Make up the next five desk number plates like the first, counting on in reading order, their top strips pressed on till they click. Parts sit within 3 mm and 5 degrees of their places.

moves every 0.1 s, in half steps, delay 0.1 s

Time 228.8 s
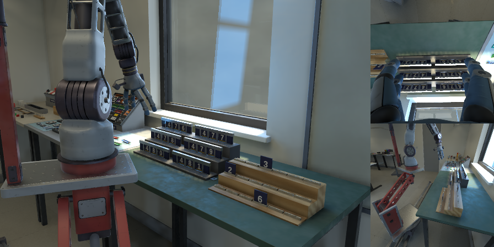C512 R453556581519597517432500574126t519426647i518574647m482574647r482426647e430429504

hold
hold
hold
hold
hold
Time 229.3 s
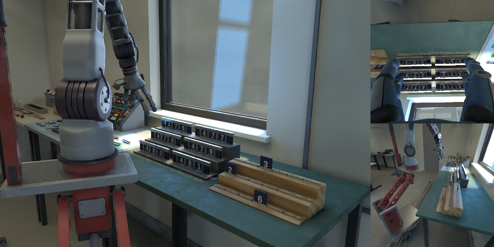C512 R453556581519597517432500574126t519426647i518574647m482574647r482426647e430429504

done
